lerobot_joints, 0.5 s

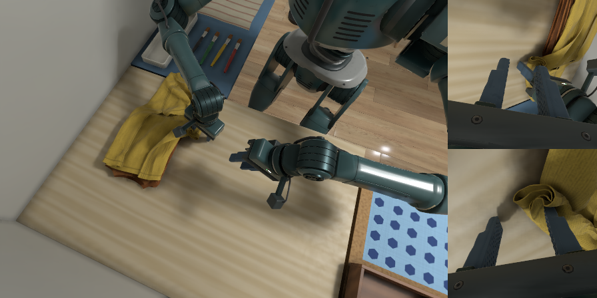R joints 62 28 -80 98 -119 99 64, 432 -121 28, 1 -18 -98, 7 -98 18, 50. L joints 67 46 -74 112 -100 56 -98, 463 55 147, 22 -60 -77, 28 -72 64, 31. Torso joints 399. Base. Camera 631 146 684, -29 -25 -93, -68 74 1
{"right_j1.pos": 61.7, "right_j2.pos": 27.7, "right_j3.pos": -80.0, "right_j4.pos": 98.1, "right_j5.pos": -119.5, "right_j6.pos": 98.9, "right_j7.pos": 63.6, "right_grip.pos": 45, "left_j1.pos": 66.5, "left_j2.pos": 45.7, "left_j3.pos": -73.8, "left_j4.pos": 111.5, "left_j5.pos": -100.1, "left_j6.pos": 55.6, "left_j7.pos": -97.8, "left_grip.pos": 28, "t1.pos": 398.5, "forward.pos": 0.0, "left.pos": 0.0, "turn_left.pos": 0.0}

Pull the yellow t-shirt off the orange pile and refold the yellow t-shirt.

{"right_j1.pos": 61.3, "right_j2.pos": 27.6, "right_j3.pos": -80.4, "right_j4.pos": 97.9, "right_j5.pos": -120.0, "right_j6.pos": 98.4, "right_j7.pos": 63.3, "right_grip.pos": 45, "left_j1.pos": 66.5, "left_j2.pos": 45.7, "left_j3.pos": -73.8, "left_j4.pos": 111.5, "left_j5.pos": -100.1, "left_j6.pos": 55.6, "left_j7.pos": -97.8, "left_grip.pos": 28, "t1.pos": 398.5, "forward.pos": -0.1, "left.pos": -0.1, "turn_left.pos": 0.0}
